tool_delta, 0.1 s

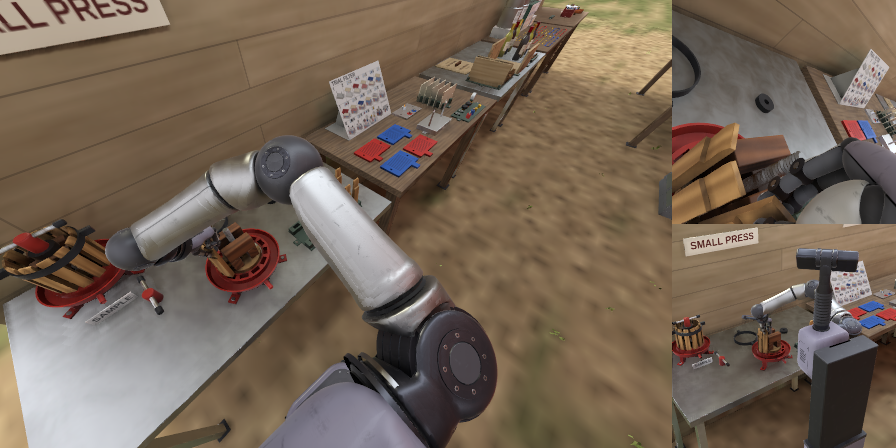R -316 487 293, 0 100 2, 22 -2 97, 4, tips 13 30 104, 20 47 105, 5 47 105, -9 36 46. Base. Head -40 52. Camera 712, 0 79 61, 100 0 0

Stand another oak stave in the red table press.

R496499501500500500496t501511496i499494498m500496498r500500500 B500500500
